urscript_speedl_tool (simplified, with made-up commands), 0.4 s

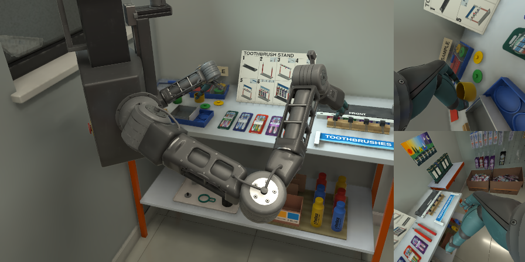R 362 529 1049, -8 65 76, 95 27 -13, 96, tips 15 -12 123, 21 106 124, 4 106 125, -13 107 122. L -26 769 1670, -53 82 21, -36 0 -93, 31, tips 15 -13 125, 15 -74 125, 6 -44 64, -10 -41 57. Base. Camera 871, -3 51 86, 100 6 0

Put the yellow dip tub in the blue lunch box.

right: speedl(in_tool([0.000, 0.000, 0.000, 0.00, 0.00, 0.00]), a=5)
right: rq_move(0)
right: set_thumb([0.000, 0.000, 0.000])
right: set_index([0.000, 0.000, 0.000])
right: set_middle([0.000, 0.000, 0.000])
right: set_ring([0.000, 0.000, 0.000])
left: speedl(in_tool([0.081, 0.104, -0.030, 0.20, -0.01, 0.29]), a=5)
left: rq_move(211)
left: set_thumb([0.000, 0.000, 0.000])
left: set_index([0.000, 0.000, 0.000])
left: set_middle([0.000, -0.003, -0.002])
left: set_ring([0.000, -0.003, -0.002])
set_base([0.000, 0.000, 0.000])
